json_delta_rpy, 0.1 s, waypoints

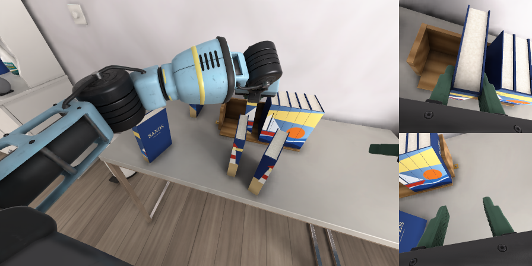R 523 -302 226, 73 -1 -68, -2 -100 0, 52. L 714 -14 211, 71 -5 -70, 0 -100 8, 34. Base. Head 17 42. Camera 211 25 465, 71 22 -67, 30 -96 0

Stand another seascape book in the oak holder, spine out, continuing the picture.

{"right": {"position": {"x": 0.2, "y": 0.2, "z": 0.4}, "rotation": {"roll": 0.0, "pitch": -0.1, "yaw": 0.0}}, "left": {"position": {"x": 8.3, "y": -20.3, "z": -27.1}, "rotation": {"roll": 0.5, "pitch": -0.2, "yaw": 0.3}, "grip": 0.21}, "base": {"forward": 0.1, "left": 0.0, "turn_left": 0.0}, "head": {"pan": 0.2, "tilt": -0.5}}
